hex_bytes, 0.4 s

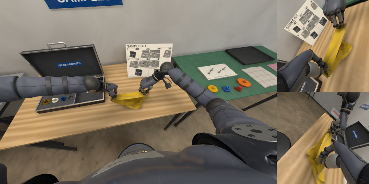R 51 532 374, -2 100 1, -99 -2 -15, 0, tips 14 44 124, 23 56 126, 6 59 124, -10 43 56, -22 42 51. L -167 530 342, -5 99 -10, -47 -11 -88, 0, tips 13 -40 125, 25 -47 125, 6 -52 125, -10 -43 56, -22 -42 51. Base. Head -13 54. Camera 682, 0 81 58, 100 0 0

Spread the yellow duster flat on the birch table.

5638144637657A1AFEFFF80080080080080080080080080080080080080080080069768A43592F80F803FFF800800800800800800800800800800800800800800800800800800800800
